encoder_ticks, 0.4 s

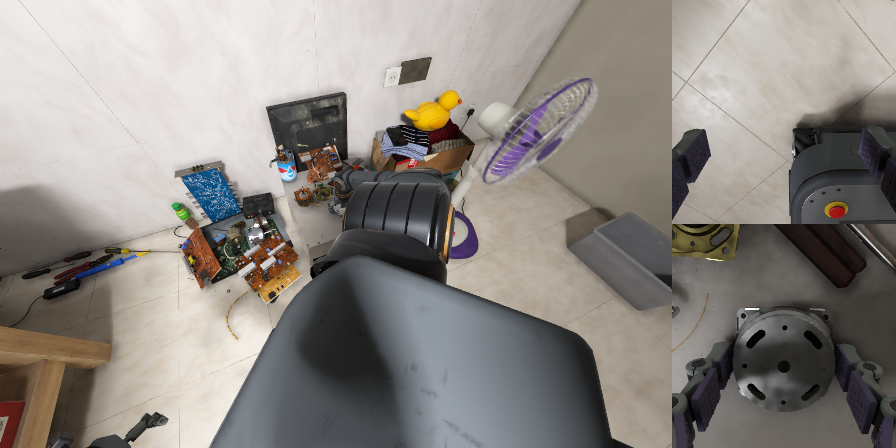R joints -19 56 63 60 -47 32, 300 -650 16, 13 -18 -98, -81 -58 0, 76. L joints 0 0 101 0 -101 0, 423 216 92, 0 0 -100, 0 -100 0, 106. Torso joints 384. Camera 80 -68 787, 22 -53 -82, -92 -39 0
1829,2690,2763,2734,1513,2417,76,2049,2048,3195,2047,900,2048,106,384

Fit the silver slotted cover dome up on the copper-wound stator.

1829,2689,2761,2734,1514,2416,66,2049,2048,3195,2047,900,2048,106,384
